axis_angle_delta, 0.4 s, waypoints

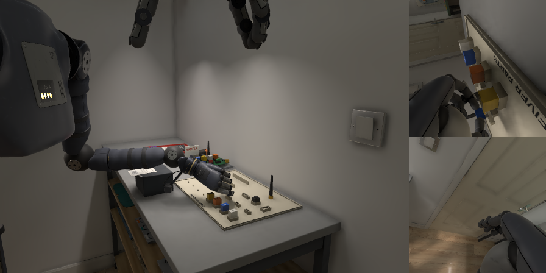R 400 -270 454, 0 0 -100, 100 0 0, 96, tips 15 -12 123, 21 106 124, 4 106 125, -13 107 122, -28 104 102. L 530 293 35, 79 34 -52, -40 92 0, 7, tips 18 -31 107, 18 -61 109, 6 -45 63, -10 -43 56, -22 -42 51. Base. Camera 390 -574 414, 6 97 -21, 100 -6 0

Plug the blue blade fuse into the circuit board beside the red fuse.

right position: 0.0 0.0 0.0
left position: -0.1 -0.1 -0.9; rotation: -0.88 -0.47 0.00 0.5; gripper: 0.0; thumb: 0.0 -0.8 -0.4; index: 0.1 0.9 -0.5; middle: 0.0 0.1 0.1; ring: 0.0 0.0 0.0; little: 0.0 0.0 0.0
base: 0.0 0.0 0.0
